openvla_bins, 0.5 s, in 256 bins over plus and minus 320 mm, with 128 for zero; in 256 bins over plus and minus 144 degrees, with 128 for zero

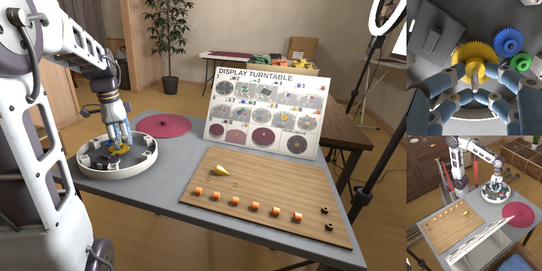R -265 23 674, 7 86 51, -28 -47 84, 20, tips 19 -16 147, 18 19 147, -18 7 144, -18 -8 144. Base. Camera 1168, 5 -88 -48

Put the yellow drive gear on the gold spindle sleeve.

128 125 126 128 128 128 59 128 124 128 128 133 129 128 132 128 128 125 128 128 128 128
